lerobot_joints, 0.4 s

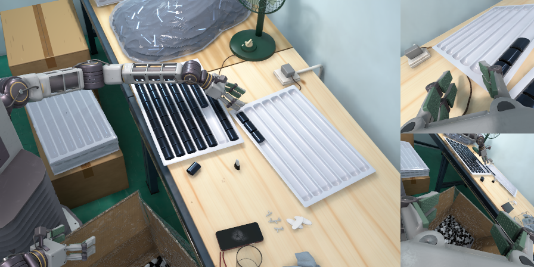R joints 20 34 -13 128 -99 79 -44, 479 -68 150, 21 84 -51, 96 -9 26, 112. L joints 28 61 -10 66 -121 39 -1, 715 751 50, 81 23 -54, 27 -96 1, 60. Torso joints 166. Camera 1043 -544 1432, -23 60 -77, 93 37 1
{"right_j1.pos": 19.9, "right_j2.pos": 33.5, "right_j3.pos": -12.7, "right_j4.pos": 128.2, "right_j5.pos": -98.6, "right_j6.pos": 78.8, "right_j7.pos": -44.2, "right_grip.pos": 100, "left_j1.pos": 27.6, "left_j2.pos": 60.5, "left_j3.pos": -9.8, "left_j4.pos": 65.8, "left_j5.pos": -121.3, "left_j6.pos": 39.4, "left_j7.pos": -0.6, "left_grip.pos": 54, "t1.pos": 166.0}

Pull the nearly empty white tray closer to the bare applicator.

{"right_j1.pos": 19.7, "right_j2.pos": 33.6, "right_j3.pos": -12.5, "right_j4.pos": 128.3, "right_j5.pos": -98.6, "right_j6.pos": 78.7, "right_j7.pos": -44.3, "right_grip.pos": 100, "left_j1.pos": 27.2, "left_j2.pos": 60.9, "left_j3.pos": -8.1, "left_j4.pos": 67.7, "left_j5.pos": -122.8, "left_j6.pos": 42.1, "left_j7.pos": 0.2, "left_grip.pos": 54, "t1.pos": 166.7}
